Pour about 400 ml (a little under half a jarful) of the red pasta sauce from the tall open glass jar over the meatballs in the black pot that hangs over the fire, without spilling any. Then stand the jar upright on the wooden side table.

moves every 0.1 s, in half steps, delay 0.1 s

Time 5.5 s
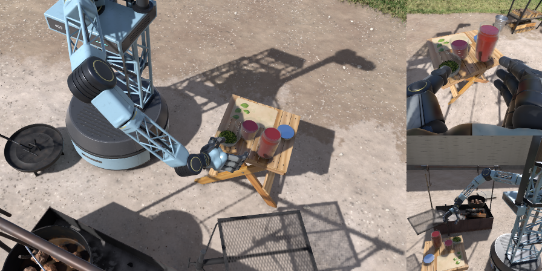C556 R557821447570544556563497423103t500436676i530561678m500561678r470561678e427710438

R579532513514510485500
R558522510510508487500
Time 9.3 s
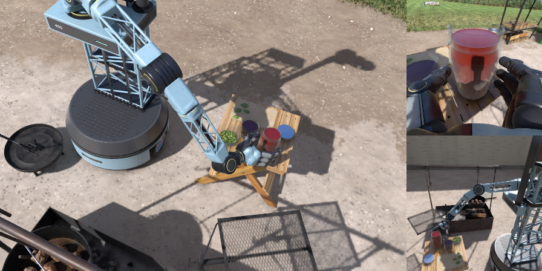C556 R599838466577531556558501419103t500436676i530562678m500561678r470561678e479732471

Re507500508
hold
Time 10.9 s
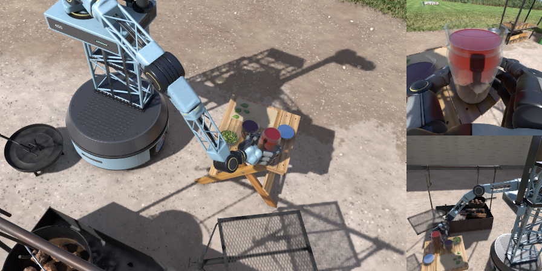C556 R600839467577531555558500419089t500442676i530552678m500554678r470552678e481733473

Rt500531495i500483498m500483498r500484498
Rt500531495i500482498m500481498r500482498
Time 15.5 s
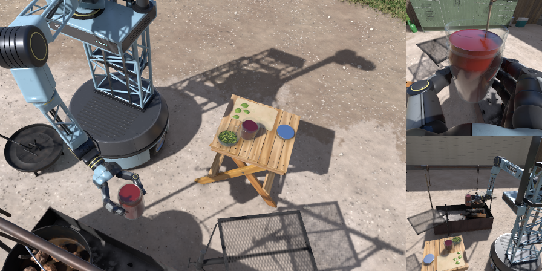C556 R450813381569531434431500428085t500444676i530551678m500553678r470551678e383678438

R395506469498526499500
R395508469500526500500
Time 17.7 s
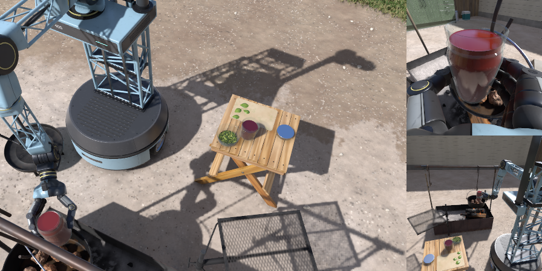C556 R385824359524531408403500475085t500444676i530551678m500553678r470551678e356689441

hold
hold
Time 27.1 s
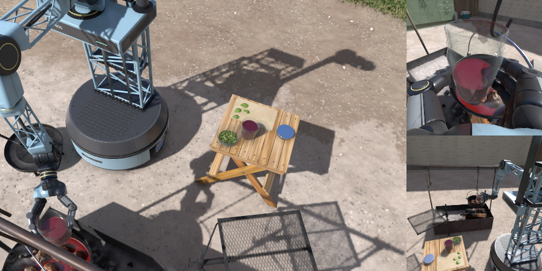C556 R386824359524531408403500474085t500444676i530551678m500553678r470551678e359688441

R552484518500488500500
R570482521498484499500
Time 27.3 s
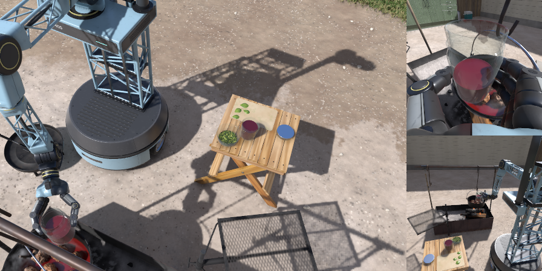C556 R389823360527531409404500472085t500444676i530551678m500553678r470551678e360688440

R587480528498478499500
R596478530500476500500
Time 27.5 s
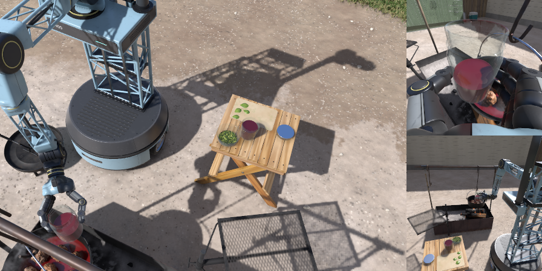C556 R397821363533531411406500465085t500444676i530551678m500553678r470551678e362686440

R601476531500474500500
R602478532500474500500
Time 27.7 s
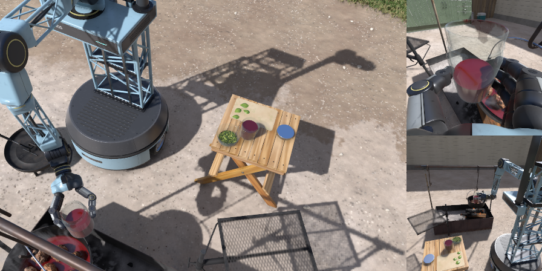C556 R408819366541531414410500457085t500444676i530551678m500553678r470551678e366684439

R604480533500474500500
R604480533498474499500
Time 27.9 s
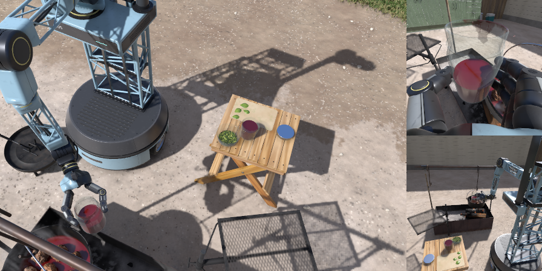C556 R419818370548531418414500449085t500444676i530551678m500553678r470551678e370682439

R601482533498474499500
R601484533500474500500
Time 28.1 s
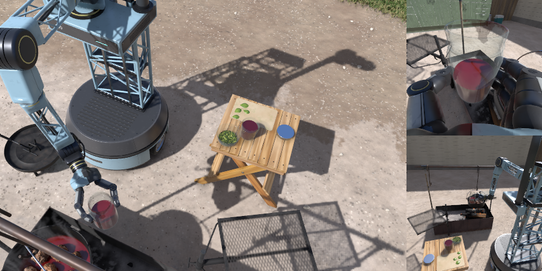C556 R430816374556531423419500441085t500444676i530551678m500553678r470551678e374681438

R601484536501474498500
R603486537501474498500
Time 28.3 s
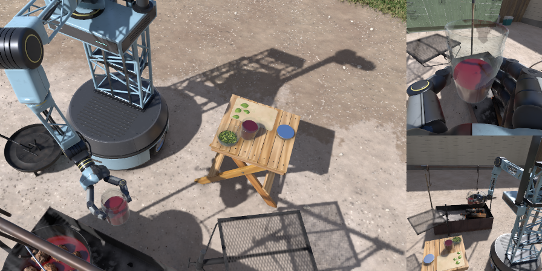C556 R441814378563531429425500434085t500444676i530551678m500553678r470551678e379680438

R600488538500474500500t500532495i500482498
R600486538500474500500
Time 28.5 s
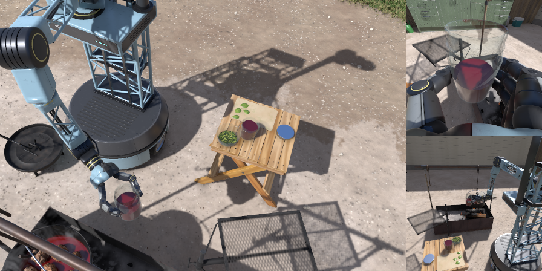C556 R452814382569531435432500427085t500444676i530551678m500553678r470551678e383679438

R600488538500474500500
R599488539500474500500
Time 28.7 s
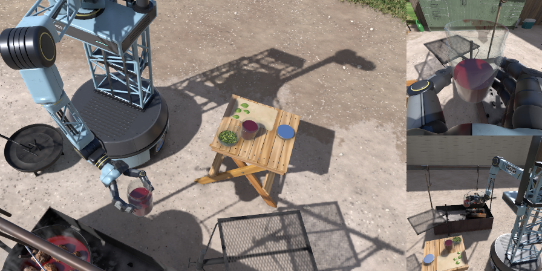C556 R463813386575531442439500421085t500444676i530551678m500553678r470551678e389678437

R600490541500474500500
R599490542498474499500
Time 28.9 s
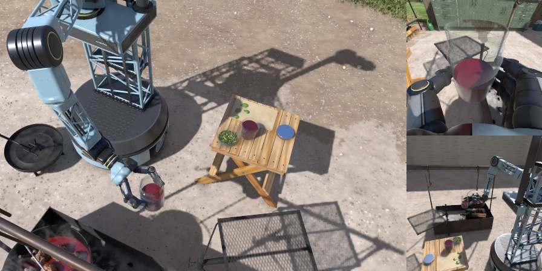C556 R474812391580531449446500416085t500444676i530551678m500553678r470551678e394678437

R598494544500474497500
R598496544501474498500e557504502
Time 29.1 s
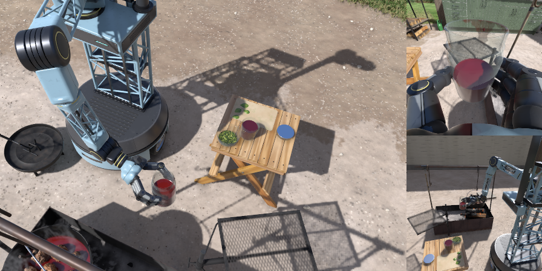C556 R485812396585531457455500411085t500444676i530551678m500553678r470551678e399678437

R597496545500474500500
R598494546500474500500
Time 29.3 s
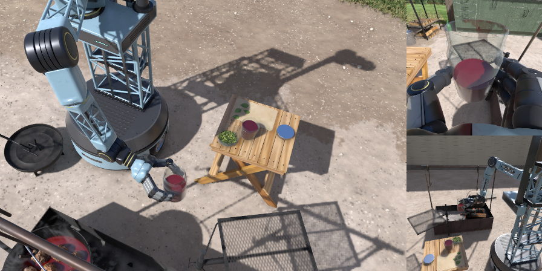C556 R495811401589531465464500407085t500444676i530551678m500553678r470551678e405679438

R596496550500474500500
R597494548500474500500
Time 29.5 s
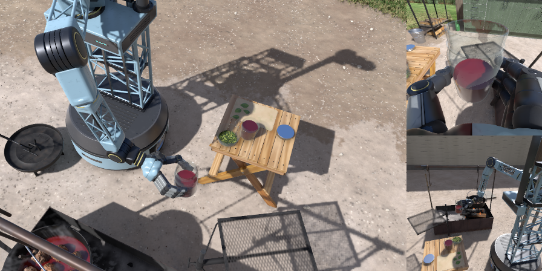C556 R506811406592531474473500404085t500444676i530551678m500553678r470551678e411679438

R596496552500474500500
R595496551500474500500e563510511
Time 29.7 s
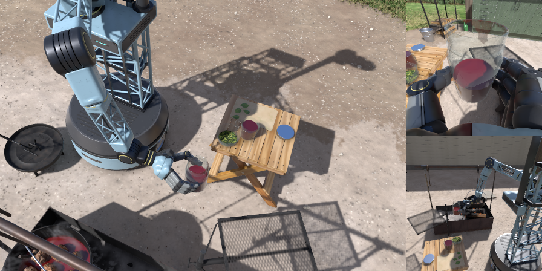C556 R516812412594531483482500402085t500444676i530551678m500553678r470551678e417680439

R593496553500476500500e566510513
R596494552500476500500e565510515
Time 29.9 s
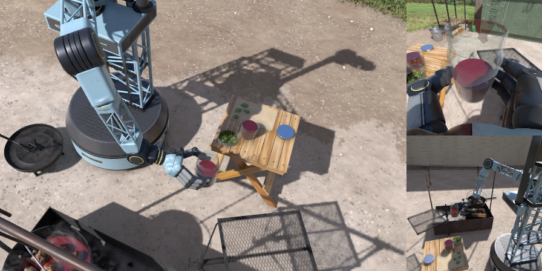C556 R526812418595531492492500400085t500444676i530551678m500553678r470551678e423681440

R595494554500474500500e562512515
R592494554500474500500e565514518
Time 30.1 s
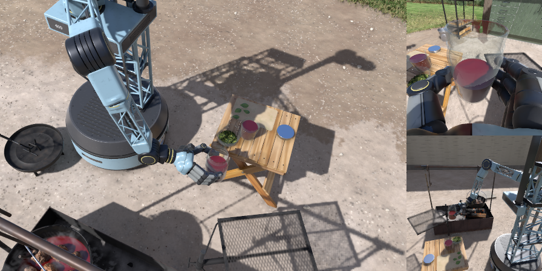C556 R537812424595531501501500400085t500444676i530551678m500553678r470551678e430683442

R591496556500476500500e568516520
R592496557500476500500e570516524
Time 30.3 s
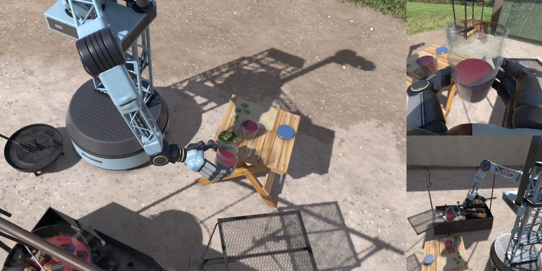C556 R547812430595531510510500401085t500444676i530551678m500553678r470551678e437684444

R591494559500474500500
R591494559500474500500
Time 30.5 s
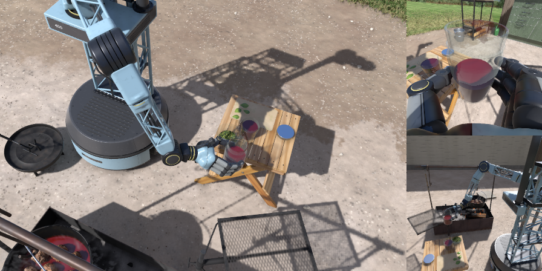C556 R559812438593531521522500402085t500444676i530551678m500553678r470551678e448687448

R591496559500476500500
R591498559500476500500e576528536
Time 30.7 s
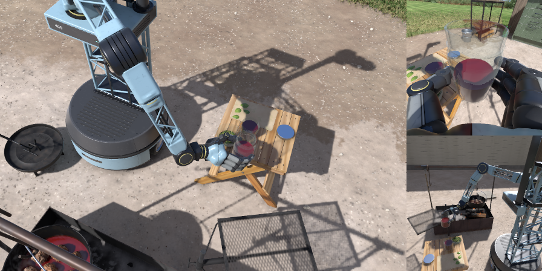C556 R566812443591531528529500404085t500445676i530551678m500553678r470551678e452688449

R590502560498476499500e578534540
R589510562498476499500e572544541
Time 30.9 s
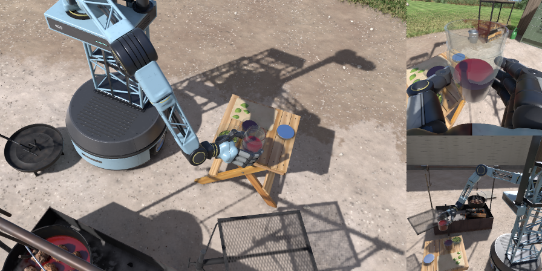C556 R578812451587531538540500408085t500445676i530551678m500553678r470551678e464694456

R588520559500476500500e568558543
R585528557500478500500
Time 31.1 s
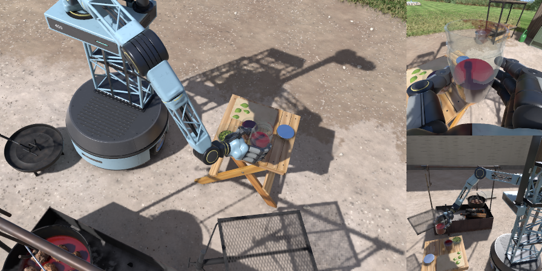C556 R585814456584531544546500411085t500444676i530551678m500553678r470551678e467696458

R571544548500482500500
R554556538498486499500
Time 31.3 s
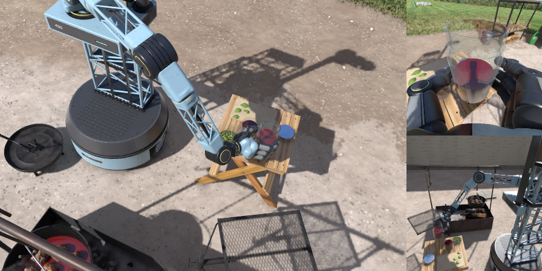C556 R594818463580531551554501416085t500444676i530551678m500553678r470551678e475704463

R531560522e528582529
R513554510500498497500e514566524
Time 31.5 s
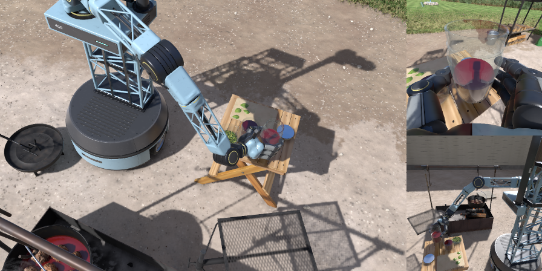C556 R600825466577531555558500419085t500444676i530551678m500553678r470551678e479714468

R502544501e505554514
R498536499500502500500
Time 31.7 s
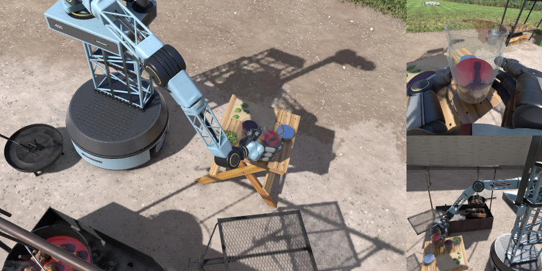C556 R600831467577531556559500419085t500444676i530551678m500553678r470551678e482722471

R498528499
R498520499
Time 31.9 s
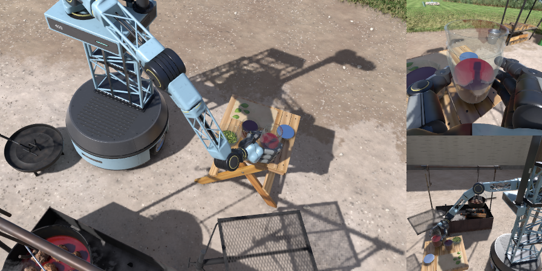C556 R600835467577531556558500419085t500444676i530551678m500553678r470551678e482727472

R498516499
R498512499e505516509
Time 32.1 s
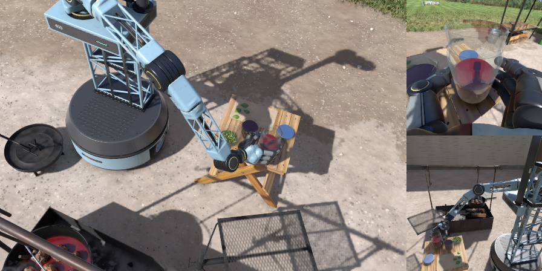C556 R600837467577531555558500419085t500444676i530551678m500553678r470551678e481730472

hold
hold
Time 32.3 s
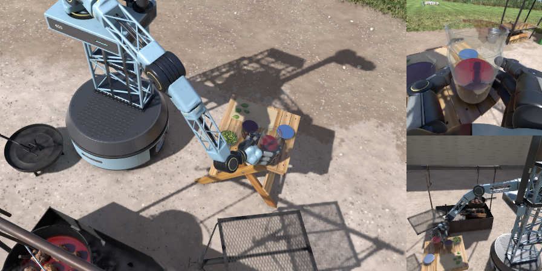C556 R600839467577531555558500419085t500445676i530552678m500553678r470551678e482733473

hold
hold
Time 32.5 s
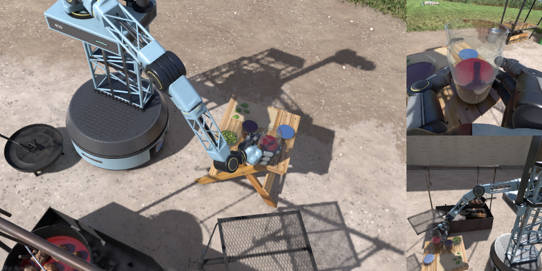C556 R600839467577531555558500419085t500445676i530552678m500553678r470551678e482732474

hold
hold
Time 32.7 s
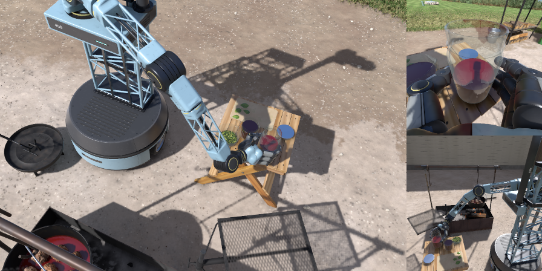C556 R600839467577531555558500419085t500445676i530552678m500553678r470551678e482732474

hold
R498496499
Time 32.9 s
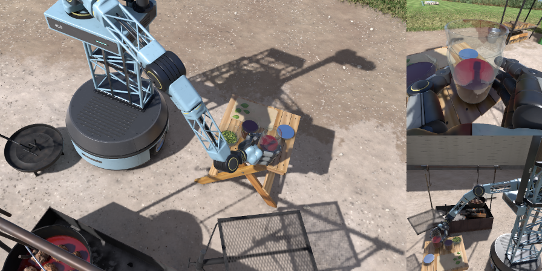C556 R600839467577531555558500419085t500445676i530552678m500553678r470551678e482732474

hold
hold
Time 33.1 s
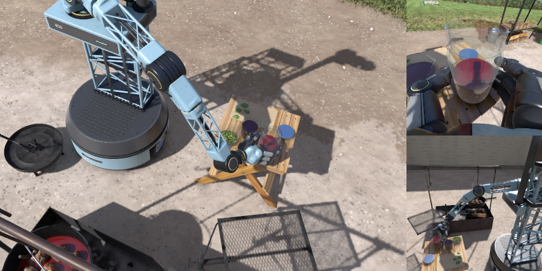C556 R600839467577531555558500419085t500445676i530551678m500553678r470551678e482732474

hold
hold
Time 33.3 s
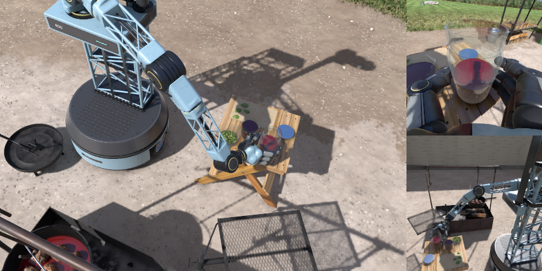C556 R600839467577531555558500418085t500445676i530551678m500553678r470551678e482732474

hold
hold
